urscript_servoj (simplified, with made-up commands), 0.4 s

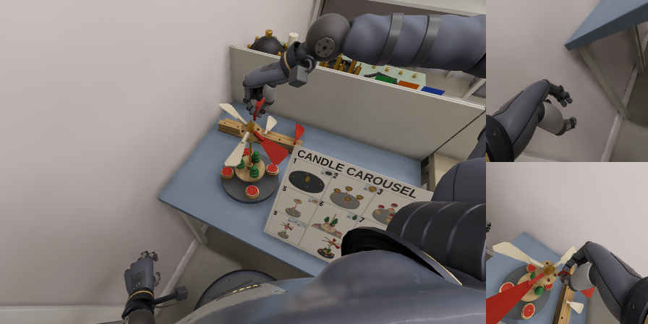R joints 117 67 -117 119 98 -43 5, 486 -204 1057, 0 8 -100, 71 70 6, 0, tips 15 37 124, 16 55 125, 7 45 63, -10 42 56, -22 42 51. L joints -36 22 -21 114 -44 -36 64, 310 200 687, 26 2 -97, -96 -8 -26, 30, tips 15 -24 124, 23 -69 125, 7 -69 125, -10 -40 66, -21 -39 60. Torso joints 719. Base. Head -21 55. Camera 117 -26 1419, 53 -21 -82, -36 -93 0
right: servoj([2.0430, 1.1723, -2.0446, 2.0722, 1.7103, -0.7483, 0.0881])
right: rq_move(255)
right: set_thumb([0.015, 0.037, 0.124])
right: set_index([0.016, 0.055, 0.125])
right: set_middle([0.007, 0.045, 0.063])
right: set_ring([-0.010, 0.042, 0.056])
right: set_little([-0.022, 0.042, 0.051])
left: servoj([-0.6301, 0.3839, -0.3737, 1.9903, -0.7664, -0.6295, 1.1245])
left: rq_move(175)
left: set_thumb([0.015, -0.024, 0.124])
left: set_index([0.023, -0.069, 0.125])
left: set_middle([0.007, -0.069, 0.125])
left: set_ring([-0.010, -0.040, 0.066])
left: set_little([-0.021, -0.039, 0.060])
set_torso([0.719])
set_base([0.000, 0.000, 0.0000])
set_head([-0.3717, 0.9662])

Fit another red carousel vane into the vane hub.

right: servoj([2.0558, 1.1650, -2.0590, 2.1098, 1.6109, -0.7478, 0.1739])
right: set_thumb([0.016, 0.045, 0.122])
right: set_index([0.017, 0.047, 0.122])
right: set_middle([0.006, 0.045, 0.063])
right: set_ring([-0.011, 0.042, 0.056])
right: set_little([-0.021, 0.042, 0.051])
left: servoj([-0.6307, 0.3842, -0.3732, 1.9904, -0.7665, -0.6286, 1.1252])
set_head([-0.3691, 0.9662])
